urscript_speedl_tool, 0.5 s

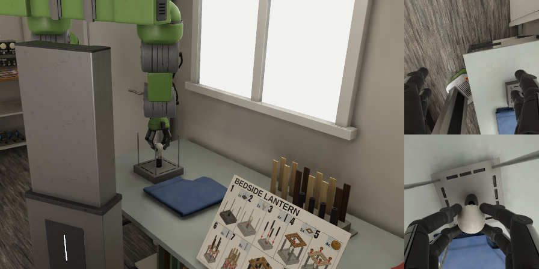R -177 689 1714, 0 100 0, 85 0 53, 25, tips 18 -21 146, 18 20 146, -18 20 146, -18 -21 146. L -573 487 1777, 1 100 0, 87 0 49, 126, tips 18 74 147, 18 -74 147, -18 -74 147, -18 74 147. Base. Camera 826, 1 34 94, 100 -4 0

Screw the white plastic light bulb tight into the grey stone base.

speedl(in_tool([0.003, -0.002, 0.011, 0.00, 0.00, 0.00]), a=5) # right
rq_move(233) # right
set_thumb([0.000, 0.000, 0.000]) # right
set_index([0.000, 0.002, 0.002]) # right
set_middle([0.000, 0.000, 0.000]) # right
set_ring([0.000, -0.002, 0.002]) # right
speedl(in_tool([0.000, 0.000, 0.000, 0.00, 0.00, 0.00]), a=5) # left
rq_move(0) # left
set_thumb([0.000, 0.000, 0.000]) # left
set_index([0.000, 0.000, 0.000]) # left
set_middle([0.000, 0.000, 0.000]) # left
set_ring([0.000, 0.000, 0.000]) # left
set_base([0.000, 0.000, 0.000])
